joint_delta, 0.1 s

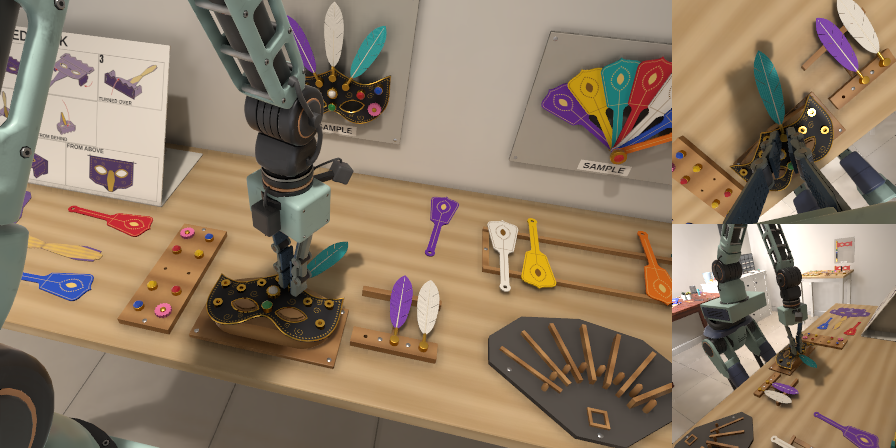R joints 7 34 -6 122 8 25 10, 422 -83 73, -1 0 -100, -49 -87 0, 12. Torso joints 362. Camera -31 -232 615, 73 14 -67, 21 -98 3

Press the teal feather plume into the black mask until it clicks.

R500495500506500497500510 T499
